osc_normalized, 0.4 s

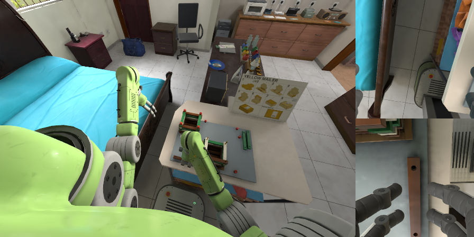R 326 24 54, 0 0 -100, -100 0 0, 28, tips 18 -22 146, 18 22 146, -18 22 147, -18 -22 147. L 470 347 214, 0 0 -100, 18 -98 0, 126, tips 18 74 147, 18 -74 147, -18 -74 147, -18 74 147. Base. Camera 102 21 774, 56 16 -81, 27 -96 0

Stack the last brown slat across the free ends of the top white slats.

[0.004, 0.052, -0.104, 0.002, -0.012, -0.001, 0.56, 0.000, 0.000, 0.000, 0.000, 0.000, 0.000, 0.000, 0.000, 0.000, 0.000, 0.000, 0.000, 0.000, 0.000, 0.000, 0.000, 0.000, 0.000, -1.00, 0.000, 0.000, 0.000, 0.000, 0.000, 0.000, 0.000, 0.000, 0.000, 0.000, 0.000, 0.000, 0.000, 0.000, 0.000]
